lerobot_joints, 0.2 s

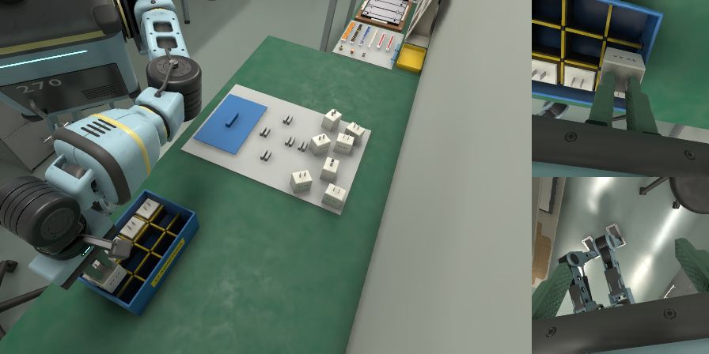R joints 152 75 -76 141 -51 109 -91, 280 -299 257, 0 0 -100, -26 -97 0, 110. L joints 125 0 -83 53 -93 97 93, 616 -5 120, -1 0 -100, 63 -77 -1, 13. Torso joints 311. Base. Camera 908 152 682, -51 29 -81, 43 90 5
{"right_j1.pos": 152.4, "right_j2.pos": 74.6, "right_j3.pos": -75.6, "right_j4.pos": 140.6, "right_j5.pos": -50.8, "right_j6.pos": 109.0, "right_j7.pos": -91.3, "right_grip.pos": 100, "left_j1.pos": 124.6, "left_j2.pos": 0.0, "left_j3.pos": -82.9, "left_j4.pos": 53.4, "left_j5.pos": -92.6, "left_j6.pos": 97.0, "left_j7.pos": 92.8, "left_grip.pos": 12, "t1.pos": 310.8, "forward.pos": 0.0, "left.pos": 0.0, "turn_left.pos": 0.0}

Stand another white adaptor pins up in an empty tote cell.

{"right_j1.pos": 152.4, "right_j2.pos": 74.6, "right_j3.pos": -75.6, "right_j4.pos": 140.6, "right_j5.pos": -50.8, "right_j6.pos": 109.0, "right_j7.pos": -91.3, "right_grip.pos": 100, "left_j1.pos": 122.5, "left_j2.pos": 0.3, "left_j3.pos": -83.9, "left_j4.pos": 54.1, "left_j5.pos": -93.7, "left_j6.pos": 94.9, "left_j7.pos": 93.0, "left_grip.pos": 0, "t1.pos": 310.8, "forward.pos": 0.0, "left.pos": 0.1, "turn_left.pos": 0.0}
